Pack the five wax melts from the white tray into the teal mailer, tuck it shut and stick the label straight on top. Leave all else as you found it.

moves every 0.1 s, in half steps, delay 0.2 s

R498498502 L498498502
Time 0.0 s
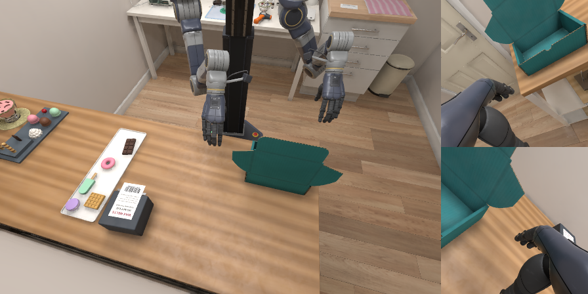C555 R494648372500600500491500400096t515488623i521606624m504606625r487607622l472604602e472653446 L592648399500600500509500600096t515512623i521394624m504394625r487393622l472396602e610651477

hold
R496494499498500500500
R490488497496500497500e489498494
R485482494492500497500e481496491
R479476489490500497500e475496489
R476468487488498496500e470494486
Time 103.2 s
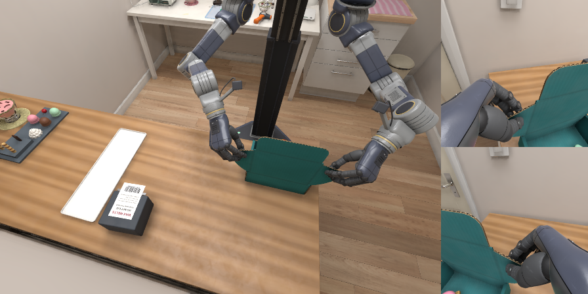C555 R512636338562576483473500404000t516540624i521552626m505552624r488551621l473549610e465628442 L575636321438577516524500597000t517461623i523449624m505449625r487451622l472450609e648627403

R503498513501528502500 L501500514500470500500i500517492m500509495
R506498513500532500500 L501500517500466500500e513512515
R507500515500534500500 L500500516501466502500
R509500514500536500500 L497498515501466502500
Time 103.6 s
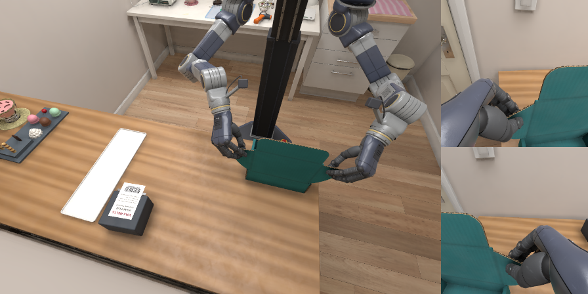C555 R512636339557577471454500411000t516540624i522551626m504552624r488552622l473549610e465631444 L575636323436577502504500600000t516461623i522449625m504449625r488450622l473450609e651630407

R512500511500536500500e514504489 L495498517500466500500t502470484i496515492r501506497
R512500511502534499500 L495498517500464500500
R514500511502534499500 L493498516501464502500
R514500511500536500500 L491500515501466502500
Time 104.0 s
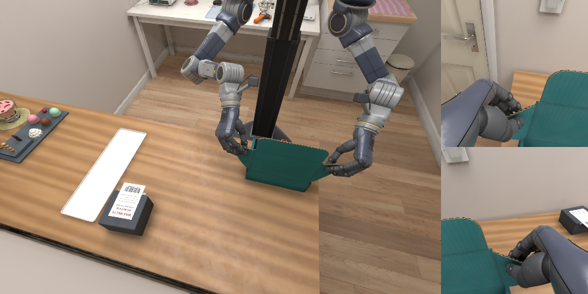C555 R513636341547577456433500426000t515540624i522551626m504552624r488552622l473549610e468633443 L575636325438577485477501597000t516461623i524450624m504450625r488450622l473450609e650634409

R515500509500536500500 L491500515500466500500e478504489
R515500509502534499500 L490500516502466499500e475500485
R515500509502534499500 L489500514503466500500e469500481
R514502507500530500500 L489500512501470502500e469500484
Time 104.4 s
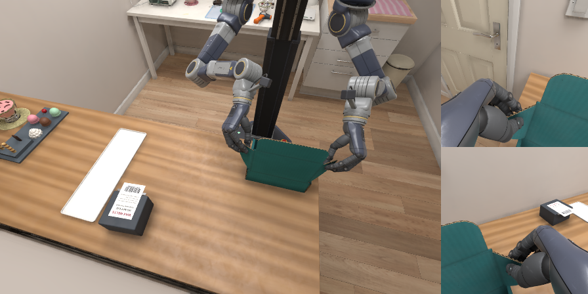C555 R515636343534577446415500447000t515540624i522551626m504552624r488552622l473549610e474633438 L575636327444577469453501588000t516461623i524449624m504450625r488450622l473450609e646635408

R512500505500524500500 L490500510500476500500e474500487
R508500504500516500500 L492500509500484500500e481498490
hold
hold
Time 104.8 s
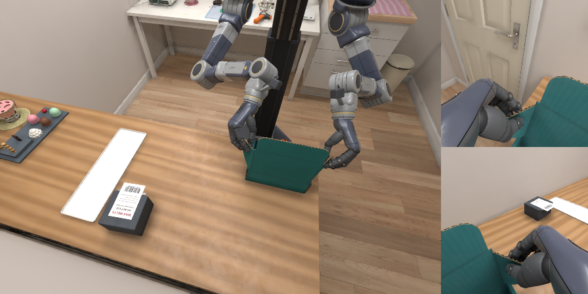C555 R516636344523577440407499463000t515540624i522551626m504552624r488552622l473549610e479632433 L574636328450577459437500578000t516461623i524449624m504450625r488451622l473450609e641635405

hold
R513500503500508497500t503524489i497483492m500496498 L489498509500492500500t501476489i496512494m501506497r501505498
R525500505500516497500t502519492i497485493m500497498r501495498 L480498516500484500500t501481493i496510496m501505498r501504498
R537502504499516498500t502515494i498487494m500498499r501496498 L469500523498484501500t500485494i497508496m500504498
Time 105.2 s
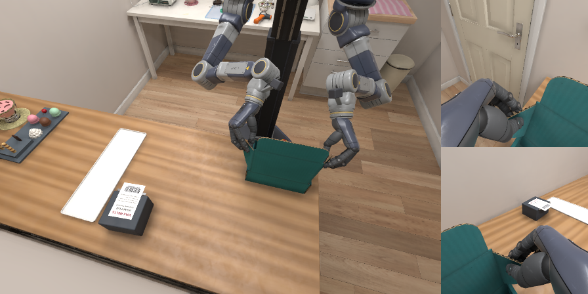C555 R517636344521576439406500467000t515540624i522552626m504552624r488552622l473549610e481632432 L573636329452577458435501576000t516461623i523449625m504450625r488451622l473450609e640635405

R542506504496514501500t501512495i499488495r500498499 L466504528497486503500t500488496i499507497m500503499r500501499
R538516521490508503500t502510497i502488496m500499500r500501500 L476514537490492503500t499491497i500508497m500502499r499499500
R530524537482500507500t499508497m500501500r499502501e501528520 L491524546483500504500t498493498i500509497r499498501e512538537
R524532542479496506500t498507498i499486495m500502501e490536532 L499534550481504505500t497494498i500509497e525546552
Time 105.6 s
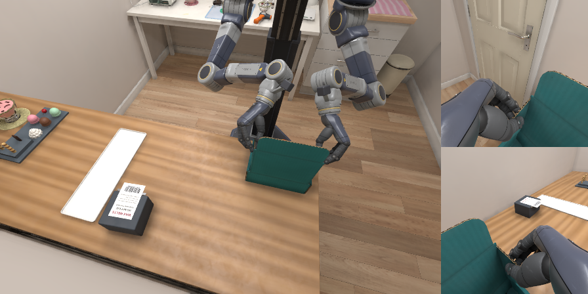C555 R522636346513573433402497478000t518540624i521556627m504552624r488549620l473549610e487633429 L569636333456573448426503567000t518460623i520443626m504449625r488453620l473450609e635638404

R522538539481496505500t498506498i499486495m500499500r500501501e492538538 L500540544479504506500t497495498m500502499e525550562
R518544534481496505500t498506498m500499500e493538539 L499546540481504505500t496495498
R515548531481494508500 L501548536481506505500i500509497m500501500
R512548527484486508500i499487496 L504548527481516502500
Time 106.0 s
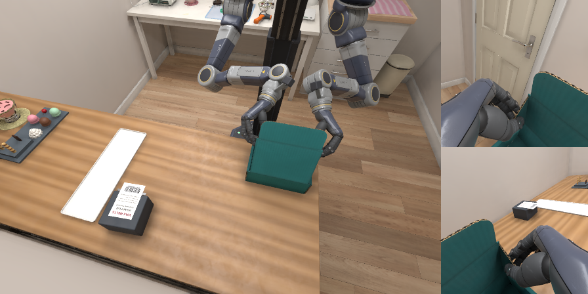C555 R525642355509561421403489480001t517538624i521556627m504552624r488550621l473549610e485640437 L572641342453561436425511565000t517461624i520443626m504449625r488452621l473450609e641648418

R506544523486476511500t498507498 L506544521482524497500t497495498
R502542522486472514500 L506542521481526495500e553502571
R501544520486474514500t498507498 L505544519482524497500
R504544517487482513500i499488496e473506540 L503544516483518498500
